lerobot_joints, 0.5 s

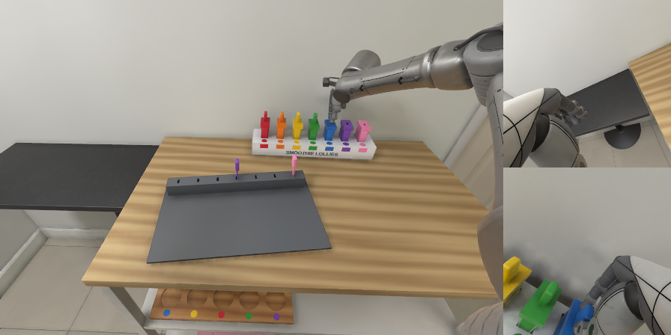R joints 97 68 -122 73 87 -35 59, 790 -548 940, 1 3 -100, 91 -42 0, 8, tips 16 33 134, 18 64 136, 7 48 68, -11 47 60. L joints 61 89 -31 129 82 -85 57, 561 353 1128, 0 0 -100, -100 0 0, 104, tips 9 10 133, 25 -112 135, 7 -113 135, -11 -113 131. Torso joints 640. Base. Head -18 39. Camera 136 -26 1349, 73 -24 -63, -31 -95 0
{"right_j1.pos": 97.4, "right_j2.pos": 68.4, "right_j3.pos": -122.0, "right_j4.pos": 72.9, "right_j5.pos": 87.0, "right_j6.pos": -34.8, "right_j7.pos": 59.1, "right_grip.pos": 7, "right_thumb_x.pos": 15.7, "right_thumb_y.pos": 32.7, "right_thumb_z.pos": 133.7, "right_index_x.pos": 17.8, "right_index_y.pos": 64.4, "right_index_z.pos": 135.6, "right_middle_x.pos": 7.3, "right_middle_y.pos": 48.5, "right_middle_z.pos": 67.6, "right_ring_x.pos": -10.7, "right_ring_y.pos": 46.8, "right_ring_z.pos": 60.1, "left_j1.pos": 60.8, "left_j2.pos": 88.9, "left_j3.pos": -31.1, "left_j4.pos": 128.8, "left_j5.pos": 81.6, "left_j6.pos": -84.9, "left_j7.pos": 56.8, "left_grip.pos": 100, "left_thumb_x.pos": 8.8, "left_thumb_y.pos": 9.9, "left_thumb_z.pos": 133.1, "left_index_x.pos": 24.9, "left_index_y.pos": -112.5, "left_index_z.pos": 134.8, "left_middle_x.pos": 6.5, "left_middle_y.pos": -112.5, "left_middle_z.pos": 135.3, "left_ring_x.pos": -11.4, "left_ring_y.pos": -113.1, "left_ring_z.pos": 131.3, "t1.pos": 639.6, "forward.pos": 0.0, "left.pos": 0.0, "turn_left.pos": 0.0, "pan.pos": -18.3, "tilt.pos": 39.1}

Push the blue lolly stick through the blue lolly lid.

{"right_j1.pos": 97.5, "right_j2.pos": 68.6, "right_j3.pos": -121.8, "right_j4.pos": 73.0, "right_j5.pos": 87.2, "right_j6.pos": -35.1, "right_j7.pos": 58.8, "right_grip.pos": 10, "right_thumb_x.pos": 15.4, "right_thumb_y.pos": 29.9, "right_thumb_z.pos": 133.8, "right_index_x.pos": 17.8, "right_index_y.pos": 66.6, "right_index_z.pos": 134.9, "right_middle_x.pos": 7.3, "right_middle_y.pos": 48.5, "right_middle_z.pos": 68.0, "right_ring_x.pos": -10.7, "right_ring_y.pos": 46.2, "right_ring_z.pos": 60.2, "left_j1.pos": 60.9, "left_j2.pos": 89.0, "left_j3.pos": -31.1, "left_j4.pos": 128.8, "left_j5.pos": 81.6, "left_j6.pos": -84.9, "left_j7.pos": 56.9, "left_grip.pos": 100, "left_thumb_x.pos": 8.8, "left_thumb_y.pos": 9.9, "left_thumb_z.pos": 133.1, "left_index_x.pos": 24.9, "left_index_y.pos": -112.5, "left_index_z.pos": 134.8, "left_middle_x.pos": 6.5, "left_middle_y.pos": -112.5, "left_middle_z.pos": 135.3, "left_ring_x.pos": -11.4, "left_ring_y.pos": -113.1, "left_ring_z.pos": 131.3, "t1.pos": 639.5, "forward.pos": 0.0, "left.pos": 0.0, "turn_left.pos": 0.0, "pan.pos": -18.1, "tilt.pos": 39.2}
